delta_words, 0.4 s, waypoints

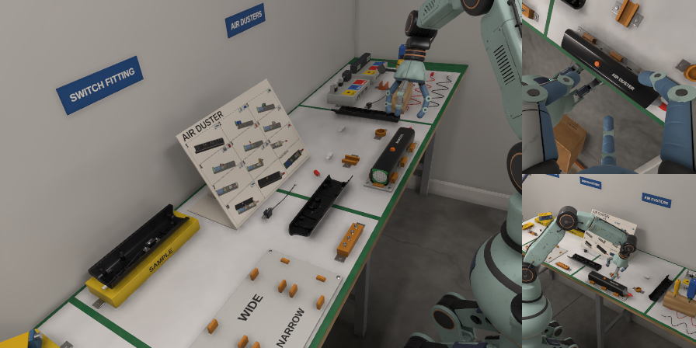R 374 537 1078, -24 91 -33, 50 40 77, 90, tips 0 -52 147, 46 26 147, -47 26 147. Base. Camera 1498, -7 55 83, 99 12 0

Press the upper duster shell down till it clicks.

R right 1 up 6 tipaway 0 close 1i500501500m500500500 B500500500
